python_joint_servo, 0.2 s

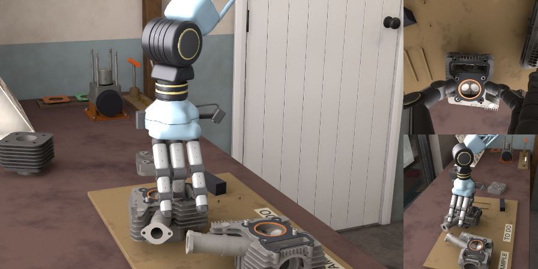R joints 26 55 51 102 -55 50 -56, 724 111 102, 1 1 -100, -28 96 0, 58, tips 0 -41 165, 30 122 159, 0 40 168, -30 112 167. Torso joints 549. Camera 621 1205 540, 4 -96 -29, -100 -4 1
arm.servo_j([0.457, 0.969, 0.887, 1.785, -0.968, 0.878, -0.970])
arm.gripper.move(0.058)
arm.move_thumb(0.000, -0.041, 0.165)
arm.move_index(0.030, 0.122, 0.159)
arm.move_middle(0.000, 0.040, 0.168)
arm.move_ring(-0.030, 0.112, 0.167)
torso.move(0.549)

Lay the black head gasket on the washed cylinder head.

arm.servo_j([0.465, 0.963, 0.900, 1.784, -0.961, 0.888, -0.976])
arm.gripper.move(0.070)
arm.move_thumb(0.000, -0.051, 0.176)
arm.move_index(0.030, 0.124, 0.157)
arm.move_middle(0.000, 0.045, 0.177)
arm.move_ring(-0.030, 0.121, 0.160)
torso.move(0.550)
